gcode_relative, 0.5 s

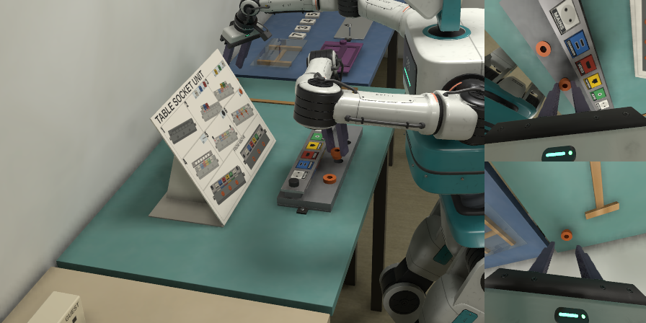R 613 -634 65, 31 -31 -90, 71 71 0, 54. L 302 -81 63, -14 -20 -97, 82 -57 0, 29. Base. Camera 375 1555 965, 9 -87 -49, -100 -7 -7

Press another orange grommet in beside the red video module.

T2 G91 G1 X-2.8 Y-4.4 Z-9.6 A0.0 B0.0 C0.0 S0.4
